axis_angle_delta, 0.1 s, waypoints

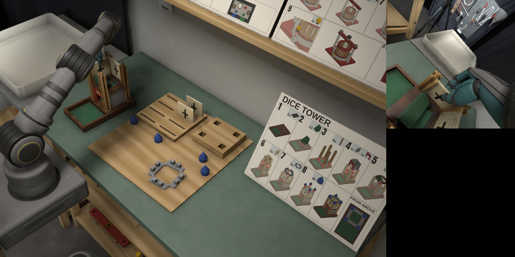R 514 301 179, -1 -8 -100, 1 100 -8, 2, tips 13 32 104, 18 46 103, 4 46 102. Base. Camera -201 -939 1119, 51 53 -68, 71 -70 0

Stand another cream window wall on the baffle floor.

position: 0.0 0.1 -0.2; rotation: 0.17 -0.04 0.99 0.1; gripper: 0.0; thumb: 0.0 0.2 -0.1; index: 0.0 -0.1 -0.1; middle: 0.0 -0.2 -0.1
base: 0.0 -0.1 0.0
